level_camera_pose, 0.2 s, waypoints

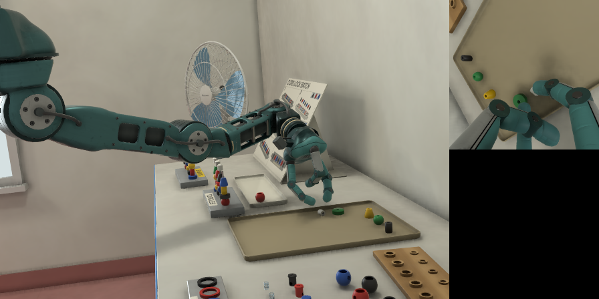R 181 332 1151, 20 85 -49, -32 53 79, 32, tips 0 30 106, 19 11 153, -19 11 152. Base. Camera 1163, -2 18 98, 100 9 0
R545583538520585451468553579032t500500500i500500500m500500500 B500500500

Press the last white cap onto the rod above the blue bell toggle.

R545588538520585451468553578032t500500501m499500500
